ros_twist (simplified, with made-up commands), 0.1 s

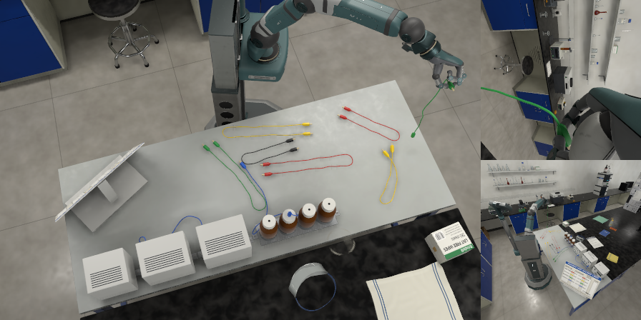R 666 -357 570, 22 -70 -68, 97 24 7, 1, tips 17 36 105, 18 60 107, 6 45 62. Base. Camera 120 -1260 1943, -6 41 -91, 100 9 -3

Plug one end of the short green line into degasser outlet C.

twist: {linear: {x: 0.000, y: 0.000, z: 0.000}, angular: {x: 0.00, y: 0.00, z: 0.00}}
gripper: {position: 0.000}
thumb: {thumb_x: 0.000, thumb_y: 0.000, thumb_z: 0.000}
index: {index_x: 0.000, index_y: 0.000, index_z: 0.000}
middle: {middle_x: 0.000, middle_y: 0.000, middle_z: 0.000}
cmd_vel: {linear: {x: 0.000, y: 0.000}, angular: {z: 0.00}}
